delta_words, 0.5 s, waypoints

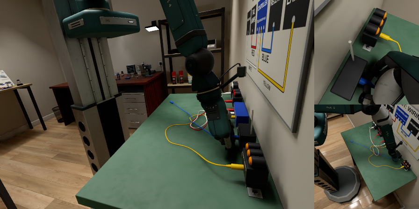R 185 271 400, 52 79 31, -34 53 -78, 0, tips 15 38 105, 18 58 107, 7 45 63. Base. Camera 298, -4 33 94, 99 12 0

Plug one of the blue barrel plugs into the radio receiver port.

R right 1 tipaway 0 open 9t501491502i499507500m500499505 B500500500
